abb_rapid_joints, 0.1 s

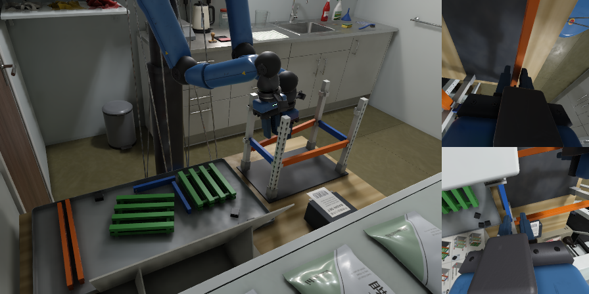R joints -11 24 89 6 -104 -152, 592 -97 227, 14 13 -98, 26 95 16, 21. L joints -21 20 77 -10 -97 -87, 538 84 122, 5 17 -98, -96 28 0, 22. Torso joints 845. Base. Camera 1064 -825 730, -57 60 -56, 70 71 5
T_ROB_R: MoveAbsJ [-10.7,24.4,89.0,5.8,-104.1,-151.8], vmax, fine, tool0;
T_ROB_R: g_MoveTo 21.2;
T_ROB_L: MoveAbsJ [-20.7,19.7,77.2,-10.1,-97.5,-86.9], vmax, fine, tool0;
T_ROB_L: g_MoveTo 21.9;
Set_torso [845.0];
Set_base [0.0,0.0,0.0];

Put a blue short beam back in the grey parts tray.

T_ROB_L: g_MoveTo 0.4;
Set_base [0.0,0.1,0.0];
